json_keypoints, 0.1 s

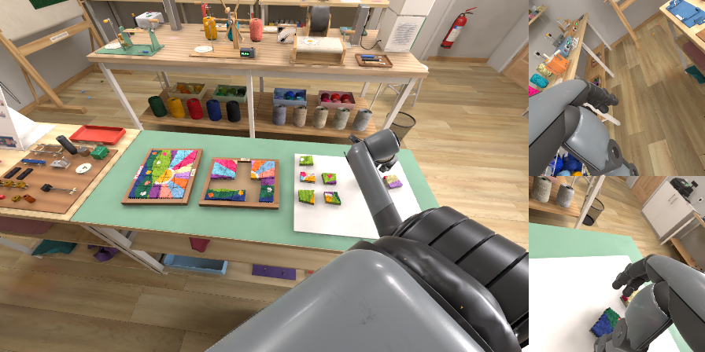R 326 -636 70, 0 0 -100, 4 -100 0, 70, tips 17 3 124, 28 90 125, 6 90 125, -13 40 66. L 483 477 309, 0 1 -100, -39 -92 0, 96, tips 17 13 122, 29 -106 123, 6 -107 125, -18 -107 121. Base. Head -31 50. Camera 116 -40 631, 54 -33 -77, -52 -85 0
{"right": {"points": [325.0, -636.1, 189.5, 323.8, -590.8, 69.6, 327.2, -681.0, 69.4], "thumb": [16.7, 3.4, 123.5], "index": [27.5, 90.0, 124.9], "middle": [5.6, 90.2, 124.6], "ring": [-13.1, 40.0, 66.2]}, "left": {"points": [483.7, 476.2, 428.6, 460.8, 423.4, 308.3, 505.7, 530.4, 308.9], "thumb": [16.9, 12.7, 121.9], "index": [29.1, -106.1, 123.5], "middle": [5.6, -107.0, 124.6], "ring": [-17.9, -106.5, 121.2]}, "base": [0.0, 0.0, 0.000], "head": [-0.546, 0.880]}

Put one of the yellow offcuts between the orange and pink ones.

{"right": {"points": [293.9, -681.5, 181.9, 303.7, -637.2, 61.9, 283.9, -725.7, 61.9], "thumb": [16.8, 3.4, 123.6], "index": [27.3, 90.4, 124.8], "middle": [5.6, 90.4, 124.7], "ring": [-13.3, 39.8, 65.5]}, "left": {"points": [483.8, 476.3, 428.5, 460.9, 423.6, 308.2, 505.8, 530.6, 308.7], "ring": [-18.0, -107.0, 121.0]}}
